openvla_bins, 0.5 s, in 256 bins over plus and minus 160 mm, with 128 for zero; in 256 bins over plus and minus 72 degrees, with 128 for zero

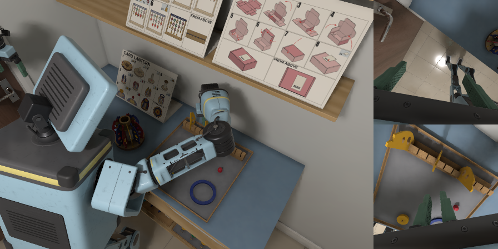R 98 -9 1267, -1 64 77, 99 -7 7, 18. L -748 -228 1103, -1 65 76, 97 20 -16, 110. Base. Camera 1157, 0 -65 -76

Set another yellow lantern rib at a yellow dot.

180 130 129 128 165 174 41 128 128 128 128 128 128 255 128 128 128
